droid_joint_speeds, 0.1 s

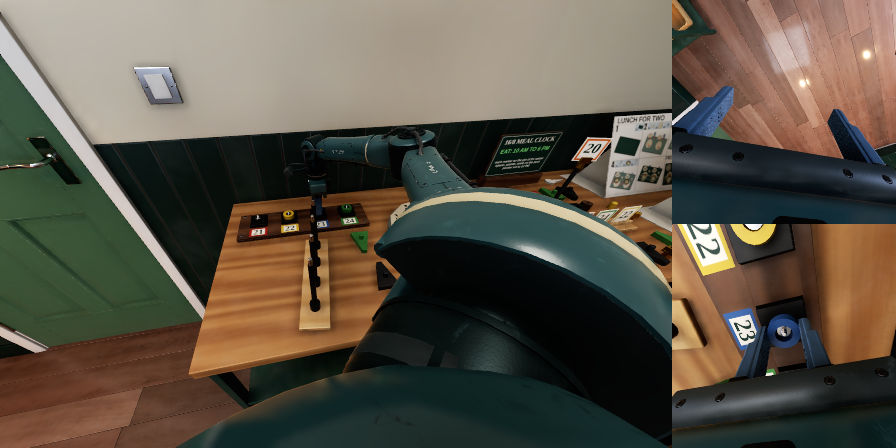R joints 84 61 -99 57 -84 77 -52, 508 -532 47, 1 1 -100, 74 -67 0, 34. L joints -30 79 55 122 95 -115 32, 291 439 221, 0 0 -100, -12 99 0, 110. Torso joints 365. Base. Head -53 40. Camera 81 -68 503, 46 -61 -64, -80 -60 0

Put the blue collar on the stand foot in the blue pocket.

[-0.02, 0.00, -0.01, 0.01, 0.00, -0.03, 0.01, 0.80, 0.00, 0.00, 0.00, 0.00, 0.00, 0.00, 0.00, 0.00, 0.000, 0.000, 0.000, 0.00, 0.00, 0.00]
